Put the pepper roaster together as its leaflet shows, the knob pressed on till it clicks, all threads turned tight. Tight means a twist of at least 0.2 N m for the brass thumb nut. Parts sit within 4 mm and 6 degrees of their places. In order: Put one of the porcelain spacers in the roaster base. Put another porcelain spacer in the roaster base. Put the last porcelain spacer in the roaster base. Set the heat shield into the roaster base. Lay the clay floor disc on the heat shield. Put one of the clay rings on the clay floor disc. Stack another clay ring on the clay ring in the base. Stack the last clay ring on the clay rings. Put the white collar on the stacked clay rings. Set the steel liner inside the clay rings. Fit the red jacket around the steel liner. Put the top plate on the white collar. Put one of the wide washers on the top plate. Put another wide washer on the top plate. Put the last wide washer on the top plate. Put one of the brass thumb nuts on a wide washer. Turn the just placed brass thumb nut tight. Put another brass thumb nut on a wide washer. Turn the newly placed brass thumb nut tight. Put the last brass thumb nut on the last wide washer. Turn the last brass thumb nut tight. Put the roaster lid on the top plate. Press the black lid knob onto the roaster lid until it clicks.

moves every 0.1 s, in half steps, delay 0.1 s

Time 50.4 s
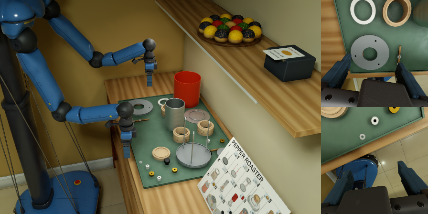C533 R461760554500600500503500400094e384715571 L484736683500600500503500400094e407701684

hold
R490488507500500496500 L505492487498502496500
R477468517500498489460 L511484466498502490500
R463450530499496483460 L517470444496504482500
R449436538499496478460 L518458426495506478460
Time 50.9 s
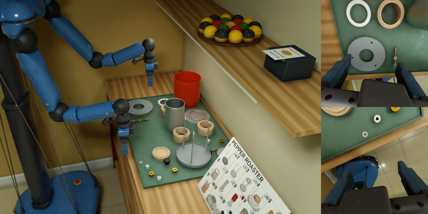C533 R458756557506600500504499400094e380717572 L486734678505600499502499400094e407701683

R443428543500494476500 L514448419495506478460
R443424543500494476460 L513442420495506478460
R444424542500494476469 L511440421496506480472
R447426543500494476500 L509438422495508483500
